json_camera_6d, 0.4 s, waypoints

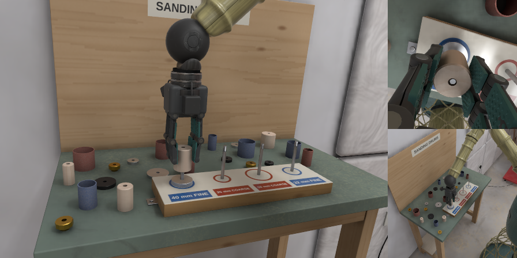R -24 50 619, -5 96 26, 94 -4 33, 35. Camera 1180, 5 -96 -27
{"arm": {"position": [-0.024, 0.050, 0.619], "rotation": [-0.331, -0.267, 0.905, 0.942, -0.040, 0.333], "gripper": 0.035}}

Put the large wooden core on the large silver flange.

{"arm": {"position": [-0.026, 0.074, 0.625], "rotation": [-0.333, -0.267, 0.904, 0.941, -0.037, 0.335], "gripper": 0.026}}
